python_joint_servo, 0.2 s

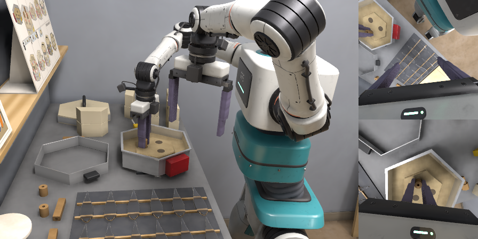R joints 103 33 -111 105 -83 74 -90, 436 -131 929, 0 0 -100, -34 -94 0, 22. L joints 151 39 -114 127 -43 80 -46, 279 139 1137, 0 0 -100, -87 50 0, 128. Torso joints 391. Base. Camera 342 937 1493, -2 -92 -40, -100 -1 7
right.servo_j([1.796, 0.572, -1.938, 1.839, -1.453, 1.292, -1.574])
right.gripper.move(0.022)
left.servo_j([2.629, 0.678, -1.994, 2.212, -0.748, 1.402, -0.810])
left.gripper.move(0.128)
torso.move(0.391)
base.move(0.000, 0.000, 0.000)

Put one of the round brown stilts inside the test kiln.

right.servo_j([1.796, 0.572, -1.938, 1.839, -1.453, 1.292, -1.565])
right.gripper.move(0.038)
